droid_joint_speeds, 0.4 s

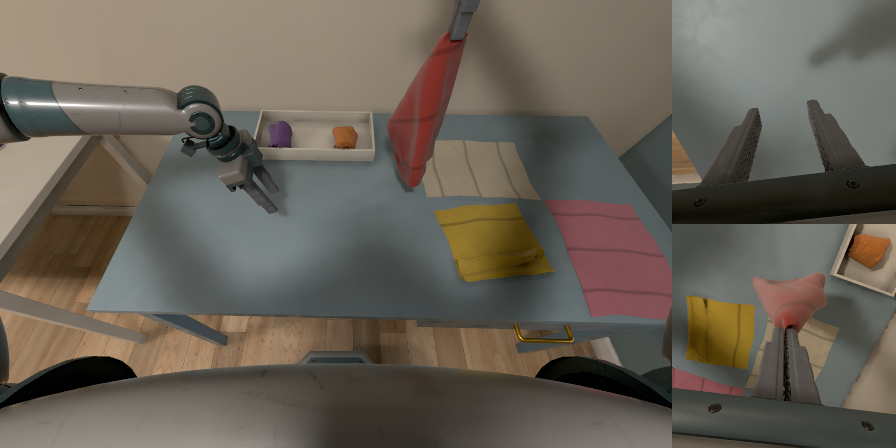R joints 111 31 -90 77 -75 104 -52, 680 -218 1283, 1 -1 -100, 99 15 0, 3. L joints 91 46 -108 114 90 -58 -20, 540 162 967, 0 -30 -95, 100 6 -2, 53. Torso joints 804. Base. Head 0 58. Camera 126 1 1514, 53 0 -85, 0 -100 0

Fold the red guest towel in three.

[0.04, 0.00, -0.03, 0.13, 0.08, -0.05, -0.14, 0.99, -0.28, 0.21, 0.27, -0.19, 0.53, 0.34, -0.72, 0.54, 0.001, 0.000, 0.000, 0.000, 0.00, 0.00]
